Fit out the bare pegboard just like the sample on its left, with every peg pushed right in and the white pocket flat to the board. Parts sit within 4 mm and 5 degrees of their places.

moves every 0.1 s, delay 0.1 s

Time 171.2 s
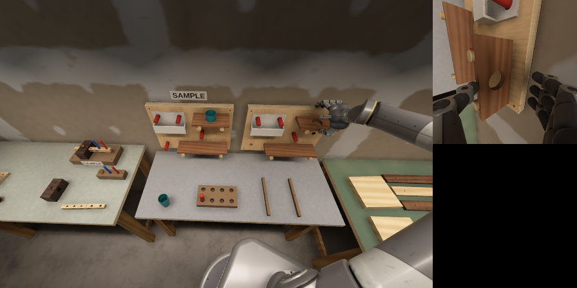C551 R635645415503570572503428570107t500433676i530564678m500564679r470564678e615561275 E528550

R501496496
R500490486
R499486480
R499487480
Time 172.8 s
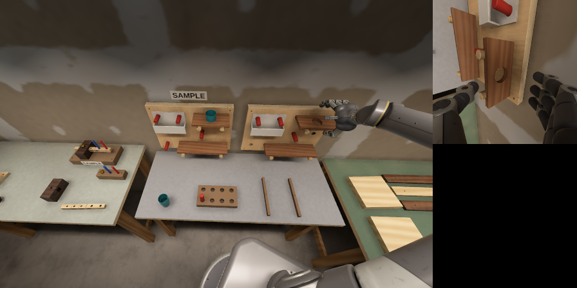C551 R635639406503570572503428570123t500426677i530581678m500572679r470581678e613556266 E528550

Rt500484500i500537484m500518499r500537485
Ri500525486r500525486
Rt500492498
Ri500507495r500509493
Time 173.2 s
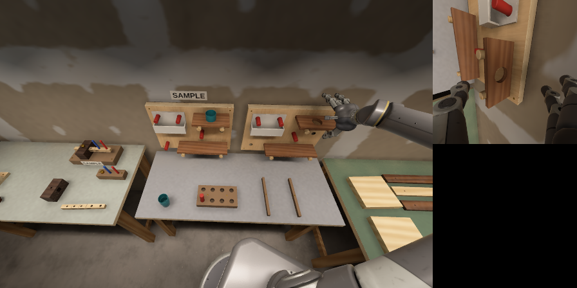C551 R635639406503570572503428570152t500411678i530618662m500590678r470618662e613556266 E528550

Ri500506496
R497501499t500506500m500493500
R491504497500501501500t500512500m500488500
R482508494499502501500m500490499
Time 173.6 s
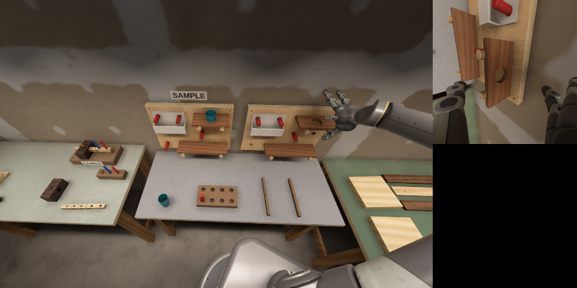C551 R634639406503570572503428570150t500412677i530624657m500585679r470625657e613555266 E528550

R471514490497503501500t500509499m500490499
R462519487496505502500t500507499m500490499
R456521485496506502500t500507500m500488500
R454522484495506503500t500507500m500488500
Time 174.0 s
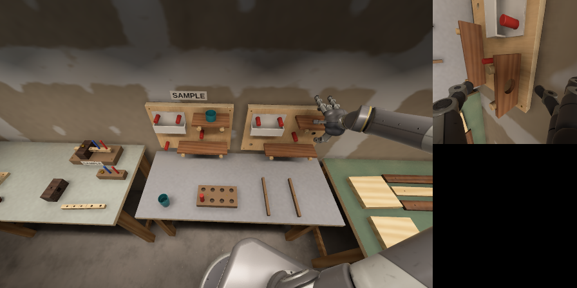C551 R620646401505573569509431572124t500423676i530624658m500571678r470625657e600546270 E528550

R454522484495506503500t500507499m500488500
R457521485495505502500t500507499m500488500
R462518486496504502500t500508499m500488500
R467516488496504502500t500509500m500488500
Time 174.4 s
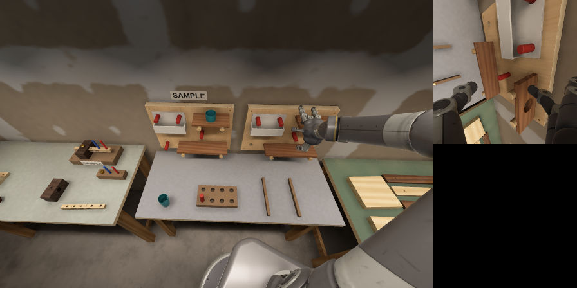C551 R599657393507577563519437575098t500433676i530624658m500554678r470625657e582538276 E528550

R470515489496504501500t500509500m500488500
R470515490497504501500t500510500m500488500
R470514490497504502500t500510500m500488500
R472514490497504502500t500510500m500488500
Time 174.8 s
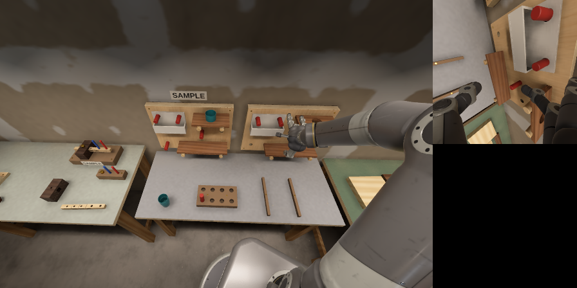C551 R587663389509580559525441577076t500442676i530624658m500541678r470625657e567536281 E528550

R473514490497503501500t500510500m500495500
R471514490497503501500t500512500m500495500
R471514490497504501500t500512500
R471514490497504501500t500512500m500498500
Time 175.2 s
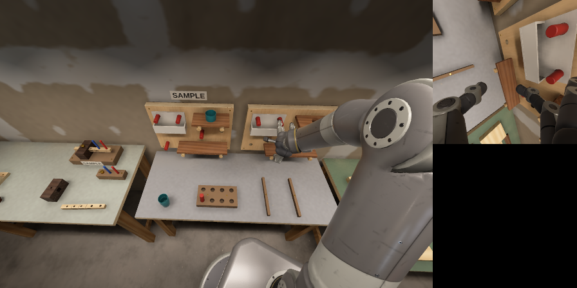C551 R573670384510583555531445577053t500456676i530624658m500532678r470625657e554535285 E528550

R470514489497503502500t500503500m500499500
R469515489497504502500t500506499i500499500m500488497r500498502
R466517488496504501500t500503500i500501499m500499500r500499500
R462518487496504501500t500505500m500503501
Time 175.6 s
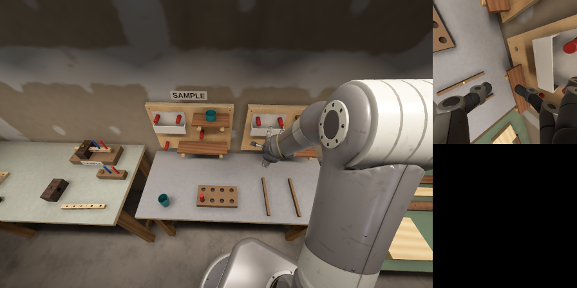C551 R560676379511585551537449578041t500462676i530621660m500526677r470624657e539537288 E528550

R459520486496505502500t500503500m500501500r500501499
R456522485496506503500t500503500i500504496m500503500r500505496
R454523484496506503500m500502500r500505496
R453523484496506502500
